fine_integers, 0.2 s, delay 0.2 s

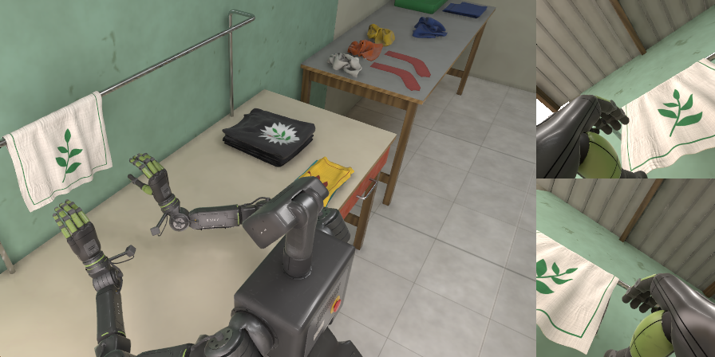R 677 -114 1088, 94 10 34, -34 -3 94, 66, tips 15 6 124, 21 87 125, 4 87 125, -12 88 121, -27 89 109. L 678 130 1090, 93 -10 34, 34 -4 -94, 66, tips 15 -6 124, 21 -87 125, 4 -87 125, -12 -88 122, -28 -90 109. Base. Camera -254 601 1968, 40 -66 -63, -84 -54 3
67687,-11377,108830,9094,10168,14413,6622,1478,600,12442,2109,8736,12535,408,8707,12508,-1225,8783,12140,-2738,8864,10939,67753,12959,108982,-9116,10065,-14441,6628,1505,-599,12432,2113,-8735,12550,391,-8719,12520,-1238,-8785,12163,-2769,-9018,10890,0,0,0

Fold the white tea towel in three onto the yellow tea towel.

67701,-11477,108804,9105,10163,14422,6597,1492,679,12418,2102,8671,12511,415,8644,12493,-1220,8789,12116,-2743,8949,10941,67765,12856,108990,-9104,10069,-14432,6598,1518,-697,12432,2109,-8752,12549,399,-8648,12499,-1235,-8802,12164,-2757,-9018,10896,1376,2771,19
